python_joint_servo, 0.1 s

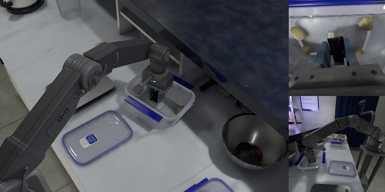R joints -22 66 54 0 65 -1, 556 167 55, -8 -4 -100, -39 92 0, 32. Camera 78 -439 936, 38 54 -75, 81 -58 -1
arm.servo_j([-0.377, 1.156, 0.940, -0.004, 1.136, -0.024])
arm.gripper.move(0.032)

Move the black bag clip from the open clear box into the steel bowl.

arm.servo_j([-0.366, 1.061, 0.949, 0.010, 1.219, -0.024])
arm.gripper.move(0.029)
